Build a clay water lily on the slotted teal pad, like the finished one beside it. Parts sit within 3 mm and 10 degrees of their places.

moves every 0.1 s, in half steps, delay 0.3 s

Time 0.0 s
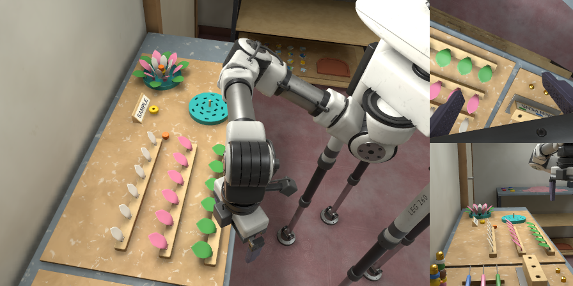C550 R515656324499600500546500411110e522618411

hold
B500502497
B501505488
B503511474
B504517461
B505522449
B507526440
B508530432
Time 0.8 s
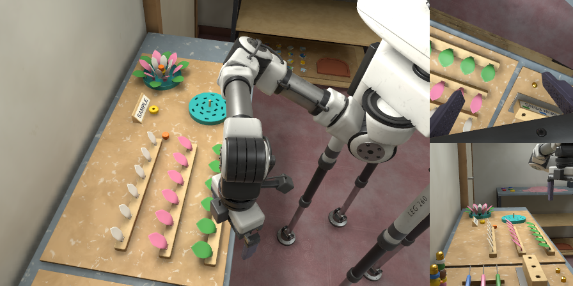C550 R513656327499600500544500410110e523618414

B509532426
B509533422
B509534421
B509533423
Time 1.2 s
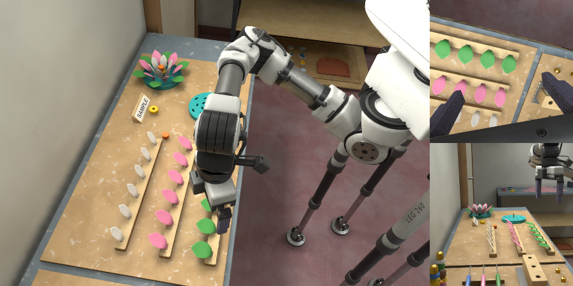C550 R502656341499600500528500404110e527618425

B509532427
B508529433
B507526441
B505521450
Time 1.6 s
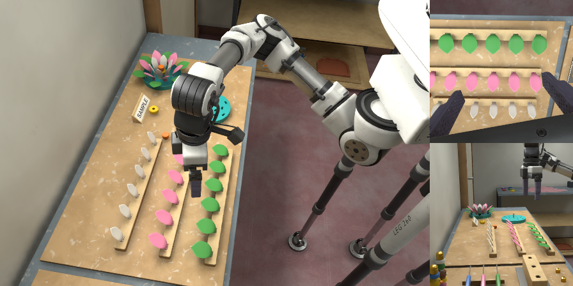C550 R493656363499600500506500400110e535618439

B504516462
B502511474
B501505488
hold
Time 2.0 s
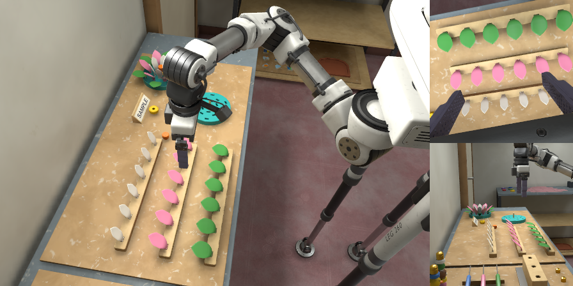C550 R489656381499600500489500401110e544618449

hold
B500500499
R502500496498500500500
R506502492496502498500
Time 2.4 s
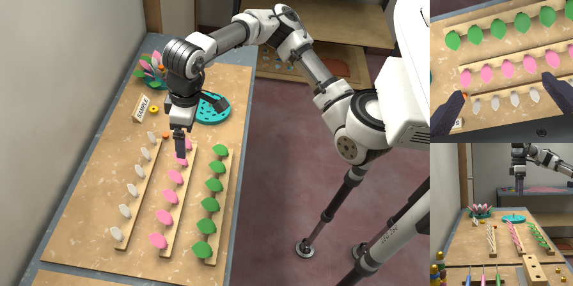C550 R488656386499600501484500401110e547618451

R510504486492506496500e504500502
R514506480488508494500e506496502
R518506472484510492500e508496504
R524506466480514488500e508500506
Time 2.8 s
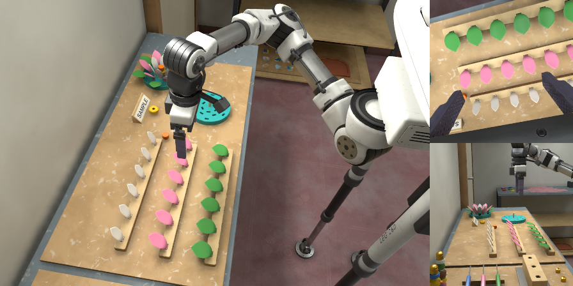C550 R489656385500600499484499401110e547619452

R529504458476518484500e508502506
R533502452474520482500e510502508
R535498445470522480500e512504510
R539492441468528474500e514502510
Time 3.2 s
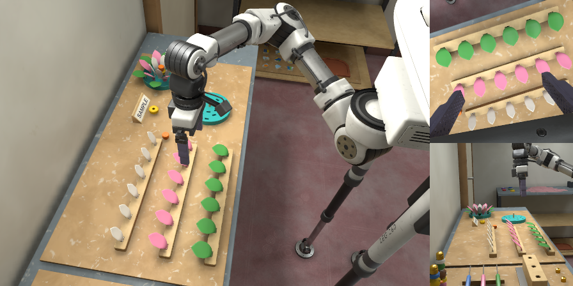C550 R492658380505599489476490403110e548618452

R541484437466532470500e518498510
R541476435463536465500e518502512
R539468433461540461500e522502514
R535460433459544455500e522504514
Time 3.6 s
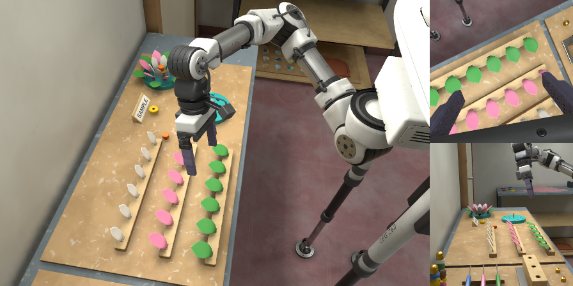C550 R500657369515593467458476412110e551619454

R529450434459548447500e522502512
R519438438459550441500e522502512
R507432444461552435500e522502512
R493426452461556427500e524504514
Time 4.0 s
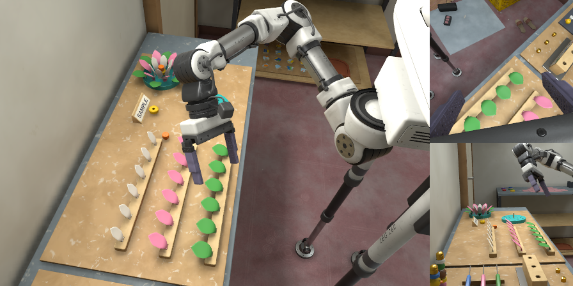C550 R508652356525575439429471435110e555618456

R479426464461558421500e528504514
R464428477461558415500e528504514
R448436491461556409500e528504514
R434446503461556401500e528506514
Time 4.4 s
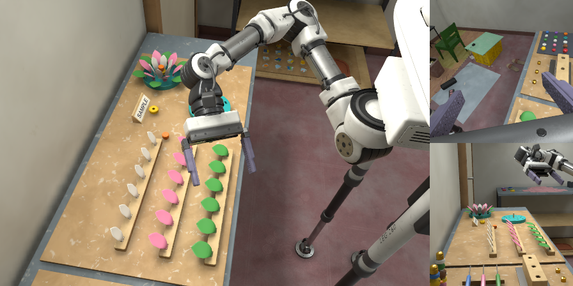C550 R510638344524542413404498472110e559618459

R422462519461556397500e530504512
R414482533460556393500e534504514
R411504547460556389500e534502512
R415526557458554387500e534504512
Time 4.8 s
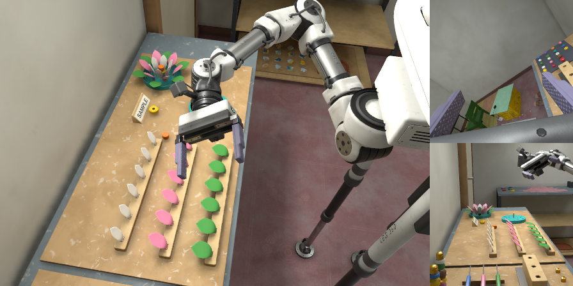C550 R501625341501508400417556504110e565618461

R425542559458552389500e530500510
R437546555460550393500e524498506
R451538543463546399500e516492502
R466528528467544406500e508488496
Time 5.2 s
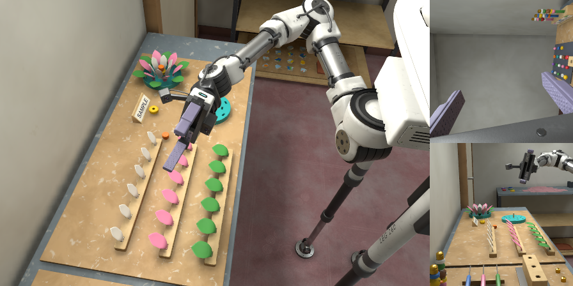C550 R483624349462495408484599501110e572618463

R482522518471542410500e502484494
R496522518477540416500e498488494
R500524532485540422500e500488496
R499534556491544428500e504488496
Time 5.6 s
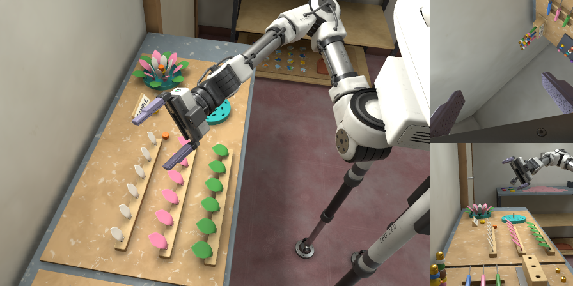C550 R472632358435512425549582470110e575617464

R499546582497548434500e508492498
R501558604499550438500e512500502
R508566620501552440500e516504506
R518570626503554442500e516506506
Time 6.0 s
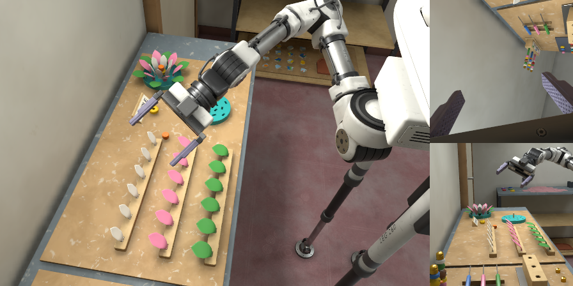C550 R471637365430542442572540443110e576614463

R530568624503552444500e516508508
R542564617503550448500e518510508
R550556609503548450500e516508506
R555548599505546454500e514506504
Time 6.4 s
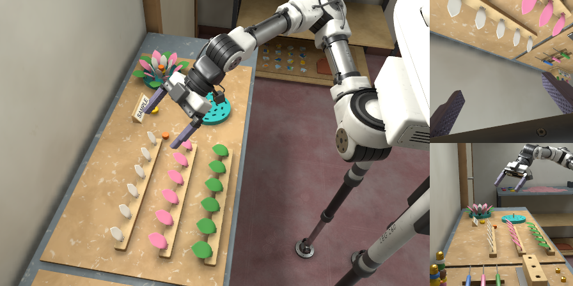C550 R472650388438571467557512419110e579615464

R557538587503542456500e512506504
R559532577503538460500e512506504
R557526567503534464500e510506504
R553520559506530468500e510506504
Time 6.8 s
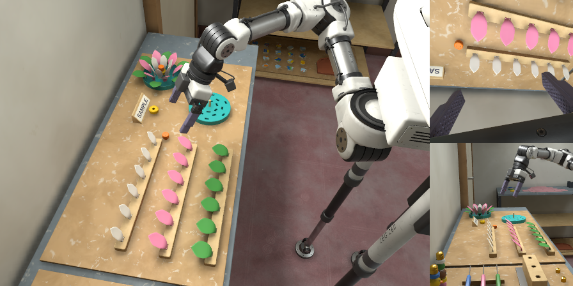C550 R482662410459590486527498404110e582617465

R549514549504526472500e508504502
R545510541504522476500e506504502
R538506533504518478500e506502502
R532504526504514482500e504502502
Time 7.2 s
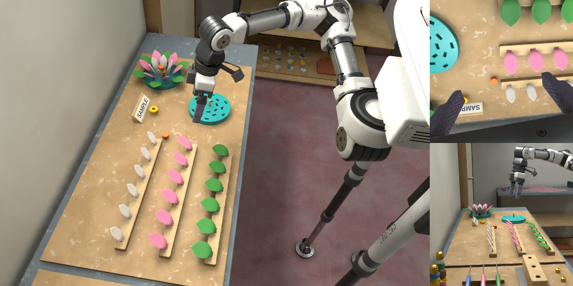C550 R493667425481598496501496400110e585619466

R524504520502512486500e504504502
R516502514502508492500
hold
R502500502
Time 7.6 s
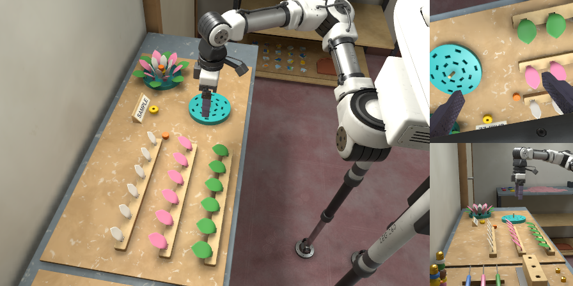C550 R502669432496600499487499401110e586620467

R500500500500500498500
hold
R500500500500500500500
R494502504
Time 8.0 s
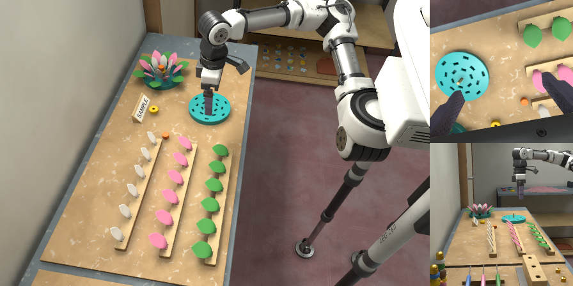C550 R504669434500600500484500401110e587620467

R474506512
R450514525500500500460
R427522537500500500460
R413528547500500500460e430518493
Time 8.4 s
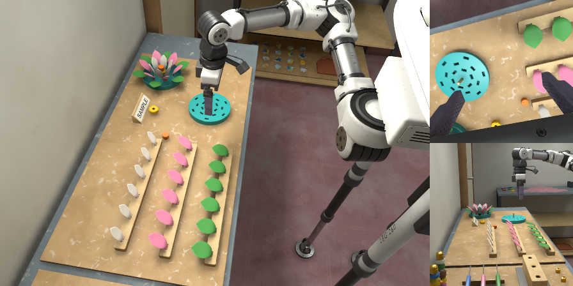C550 R503669434500600500484500401110e587620467

R405530551e424516487
R401530551502500502460e422520483
R401530551500500502461e420524479
R401530551
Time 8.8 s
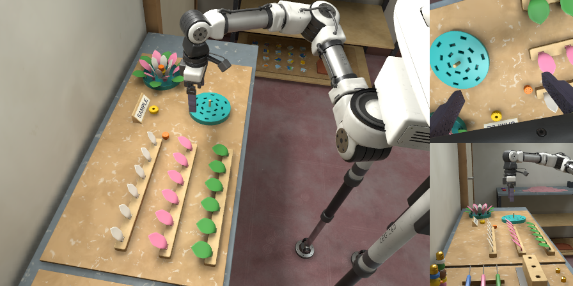C550 R490673441501600499484500401104e576624466

R403532551502498502500
R409538547502498502500
R423548541
R442556531e448532473
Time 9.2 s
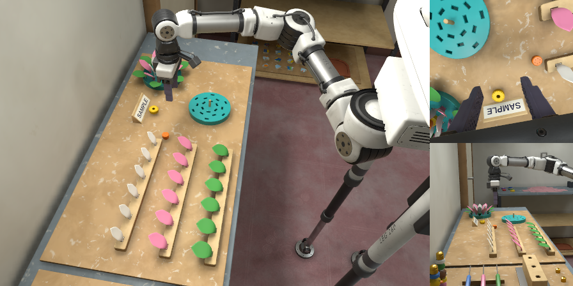C550 R470679451501600499484499401051e559628462

R468560516e472526486
R488558506
R498556500
R500548500
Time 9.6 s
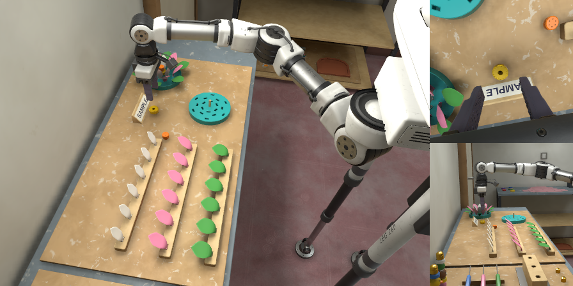C550 R454689459501600499484499401051e544636455

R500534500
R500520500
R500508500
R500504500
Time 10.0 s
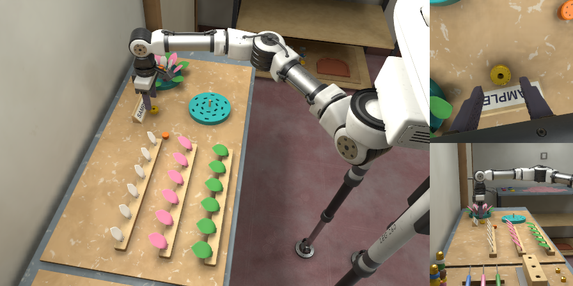C550 R453700460500600500484500401051e543641455

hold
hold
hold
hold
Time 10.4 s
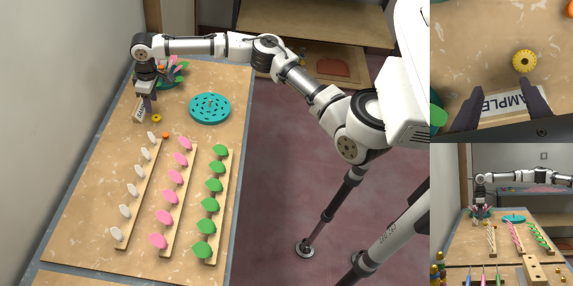C550 R453703460500600500484500401051e543643455

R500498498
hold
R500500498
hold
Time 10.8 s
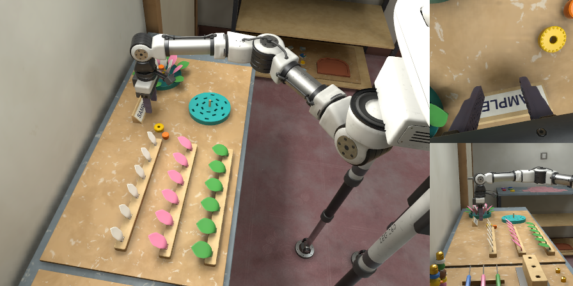C550 R453703460500600500484500401051e543643455

hold
R508494482500508500500
R513488462500516500500e514484508
R521486446500526500500e522480512
R525492438500532500500e522482512
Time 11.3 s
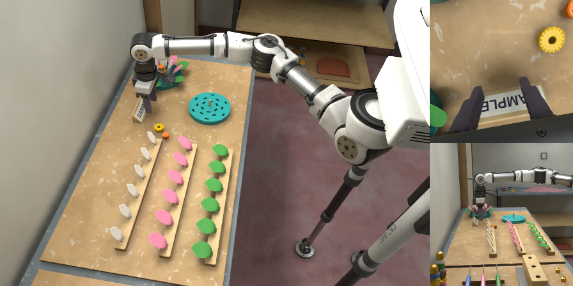C550 R453703460500600500484500401051e543643455

R525500436500534500500
R523508440500530500500
R517512452500524500500
R514512466500516498500
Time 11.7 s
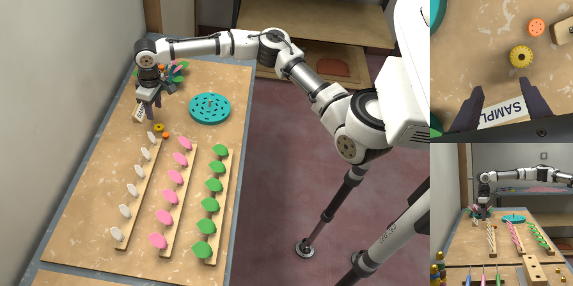C550 R457700448499600500466500406051e547639458

R508508482
hold
hold
hold
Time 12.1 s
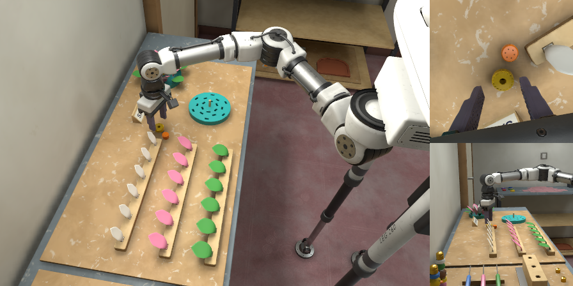C550 R461703439500600500452500412051e548639459

R498510500
R498522500
R498528500
R500524500
R500516500
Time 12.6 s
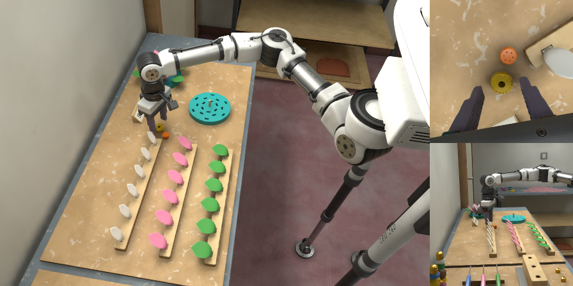C550 R461704439500600500452500412051e548640459

R500508500
R500504500
hold
R500500500500500502478
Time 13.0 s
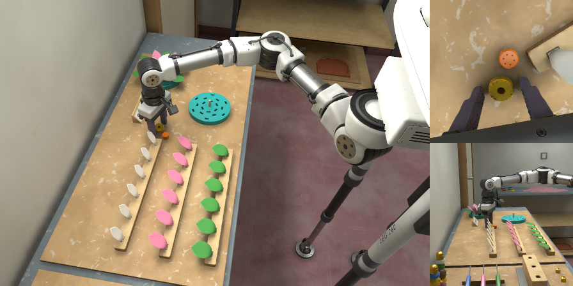C550 R460708439500600500452500412051e548643459

R500500500
hold
hold
hold
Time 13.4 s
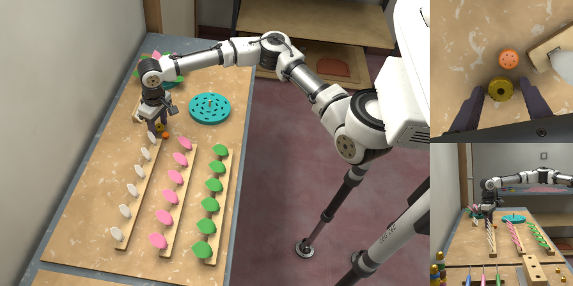C550 R460708439500600500452500412051e548643459

hold
hold
hold
R500500500500500500495
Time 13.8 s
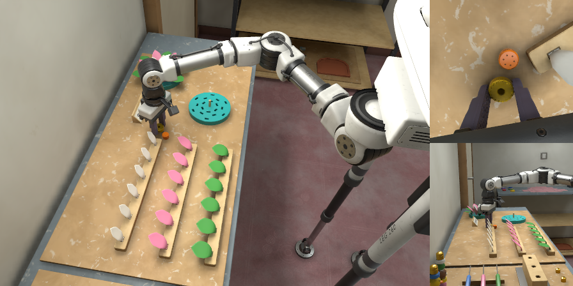C550 R460709439499600500452500412032e548643459

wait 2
R500488500e498488498
R500474500e500480498
R500452500e498470496
R500436500
R500420502
R500418500
R500444500
